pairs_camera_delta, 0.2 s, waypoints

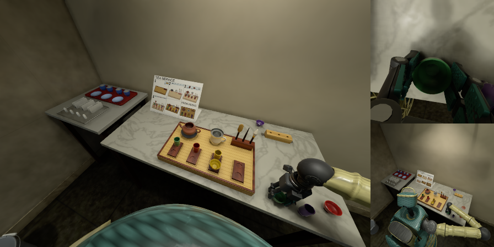R 427 330 563, 0 74 67, 88 31 -35, 51. Base. Camera 654, 0 -74 -67

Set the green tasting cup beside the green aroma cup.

position x=+0 y=-2 z=-2 rotation rx=+0.0 ry=+0.0 rz=+0.0 grip=-9 | base forward=+0 left=+0 turn_left=+0.0
